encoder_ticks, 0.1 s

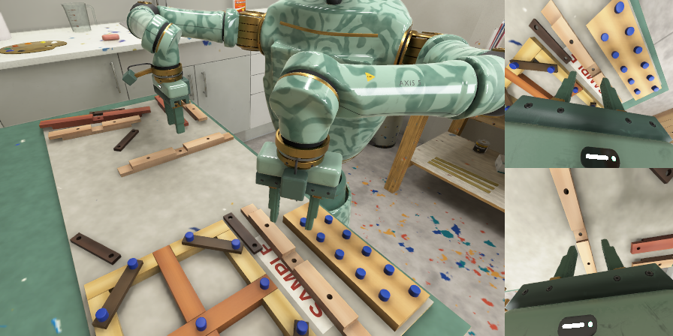R joints 113 59 -95 121 -119 111 48, 443 -258 90, 0 0 -100, -40 -92 0, 46. L joints 113 25 -96 74 136 -112 100, 599 148 112, 0 0 -100, -26 96 0, 46. Torso joints 239. Base. Camera 912 264 454, -68 -42 -60, -53 85 1
3333,2724,972,3420,692,3314,2596,46,3333,2328,959,2887,3597,775,3191,46,239,0,0,2048

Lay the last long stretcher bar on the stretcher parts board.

3366,2766,975,3445,701,3351,2563,46,3337,2330,938,2886,3595,798,3269,46,239,0,0,2048
